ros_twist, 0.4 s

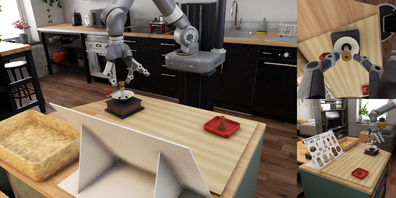R 600 -39 158, -1 0 -100, -94 33 1, 41, tips 0 -33 176, 30 124 157, 0 31 178, -30 125 157. Base. Camera 1361 702 534, -72 -56 -41, -59 80 -6

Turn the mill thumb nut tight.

twist: {linear: {x: 0.000, y: 0.000, z: 0.000}, angular: {x: 0.00, y: 0.00, z: -0.03}}
gripper: {position: 0.013}
thumb: {thumb_x: 0.000, thumb_y: 0.022, thumb_z: -0.005}
index: {index_x: 0.000, index_y: -0.007, index_z: 0.005}
middle: {middle_x: 0.000, middle_y: -0.035, middle_z: -0.009}
ring: {ring_x: 0.000, ring_y: -0.007, ring_z: 0.006}
cmd_vel: {linear: {x: 0.000, y: 0.000}, angular: {z: 0.000}}
